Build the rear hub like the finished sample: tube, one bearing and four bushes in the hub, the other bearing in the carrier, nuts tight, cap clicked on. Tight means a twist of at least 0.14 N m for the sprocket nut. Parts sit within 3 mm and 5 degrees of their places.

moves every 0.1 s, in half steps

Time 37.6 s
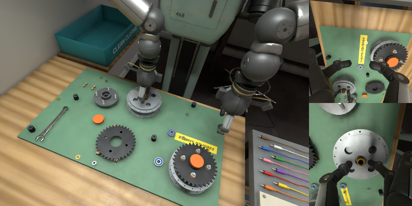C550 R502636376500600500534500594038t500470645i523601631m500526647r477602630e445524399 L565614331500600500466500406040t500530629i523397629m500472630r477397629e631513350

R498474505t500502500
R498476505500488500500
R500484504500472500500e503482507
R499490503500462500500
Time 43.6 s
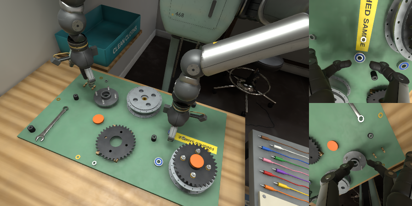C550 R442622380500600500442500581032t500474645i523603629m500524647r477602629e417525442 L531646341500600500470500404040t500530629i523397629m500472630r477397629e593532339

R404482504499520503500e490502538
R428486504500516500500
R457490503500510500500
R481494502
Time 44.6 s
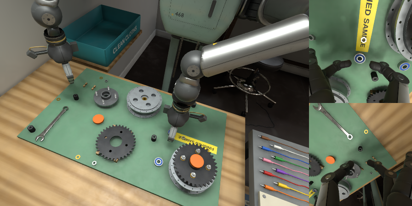C550 R427620381500600500450500587032t500474645i523603629m500524647r477602629e415526449 L531646341500600500470500405040t500530629i523397629m500472630r477397629e593533339

hold
hold
hold
L500508504
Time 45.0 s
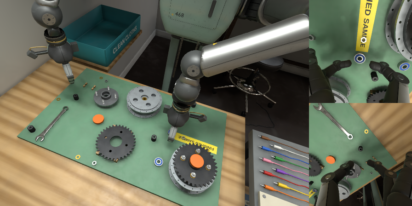C550 R428620380500600500450500587032t500474645i523603629m500524647r477602629e415526449 L531646341500600500470500405040t500530629i523397629m500472630r477397629e593533339

L499520507t500498500m500501500
R503498501 L501526506t500495500m500505500
L502522504t500495500
L503512501t500496500m500505501
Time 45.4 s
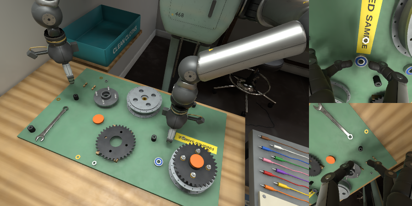C550 R428620380500600500451500587032t500474645i523603629m500524647r477602629e415526449 L531651342500600500470500405033t500526629i523397629m500476630r477397629e592536339

Lt500497500m500505501
L503500501m500505500
Lt500497500m500505500
Lt500501499m500502499
Lt500499498i500503503m500506497r500503503
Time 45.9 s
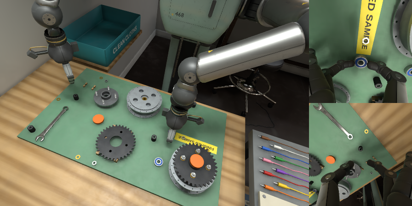C550 R428620380500600500450500587032t500474645i523603629m500524647r477602629e415526449 L531651342500600500470500405027t500524629i523397629m500480631r477397629e592536338

Li500506505r500506505
Lt500496499i500506505r500506505
Li500505504m500504499r500505504
Lt500496499i500505504r500505504
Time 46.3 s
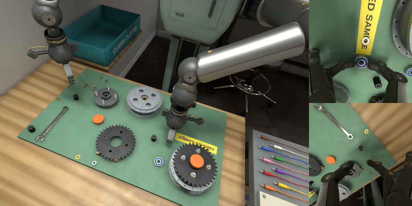C550 R428620380500600500450500587032t500474645i523603629m500524647r477602629e415526449 L531651342500600500470500405026t500524629i523403634m500481630r477403634e592536338

Li500505503m500505499r500505504
hold
hold
L503482501i500501501r500500499
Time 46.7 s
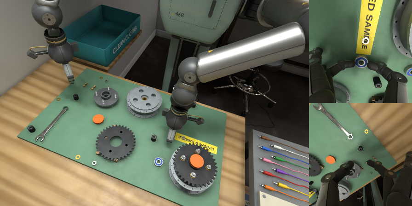C550 R428620380500600500450500587032t500474645i523603629m500524647r477602629e415526449 L531651342500600500470500405026t500524629i523408637m500481630r477407637e592536338

L501462502e501472506
L495438509499500498500t500495498i500502501m500506497r500501500
L486424522501500497500i500503502m500507497r500504502
L466430543504498494500t500494498i500504503m500508497r500504503
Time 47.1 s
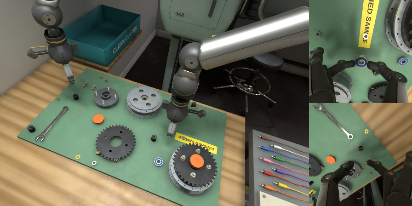C550 R428620380500600500450500587032t500474645i523603629m500524647r477602629e415526449 L529640344501600500470500405025t500524629i523410638m500481631r477409637e592528341

L449450565505498491500i500505503m500509496r500504503
L437476577506498490500t500493497i500506503m500510495r500504503
L434494583507498488500m500512495r500507504e404508531
L432502589507498488500t500492496i500505503m500512494r500507504e396510542
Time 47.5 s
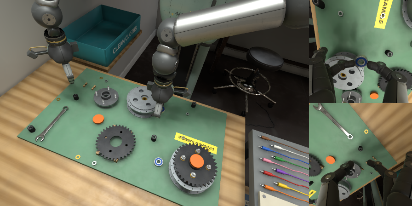C550 R428620380500600500451500587032t500474645i523603629m500524647r477602629e415526449 L516633359509600505472507404025t500524629i523416642m500481631r477414641e575526346

L434502588506498490500
L443502574505498491500i500505502r500505502
L456504559504498494500
L475510535503500496500
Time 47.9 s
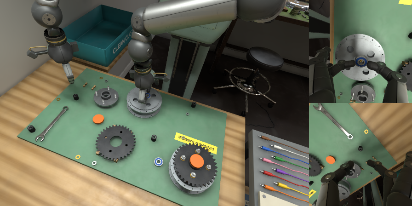C550 R428620380500600500451500587032t500474645i523603629m500524647r477602629e415526449 L504634376516598509474513404025t500524629i523422645m500481631r477421645e558529355

L492516515502500499500
hold
L504502500
hold
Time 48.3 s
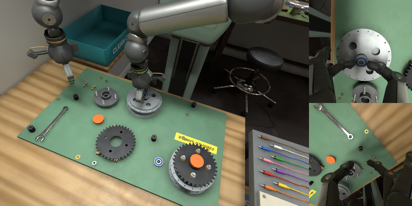C550 R428620380500600500450500587032t500474645i523603629m500524647r477602629e415526449 L502636377516598510475514404025t500524629i523422645m500481631r477422645e555531356

hold
hold
hold
hold
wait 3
